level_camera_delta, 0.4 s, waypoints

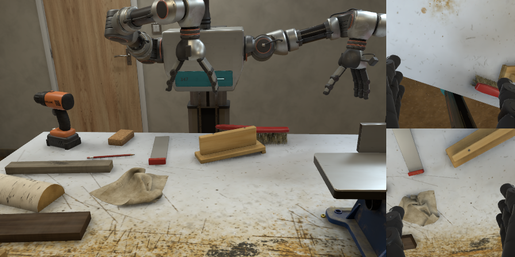R -13 254 1068, 0 100 0, 99 0 -13, 126, tips 0 -75 145, 23 74 147, 0 74 147, -23 74 147. L 518 322 1175, -17 98 -10, -94 -19 -29, 126, tips 0 76 145, 23 -74 147, 0 -74 147, -23 -74 147. Base. Camera 535, -1 35 94, 100 4 0

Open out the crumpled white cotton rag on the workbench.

R500500500 L467540487500488514500 B500500500
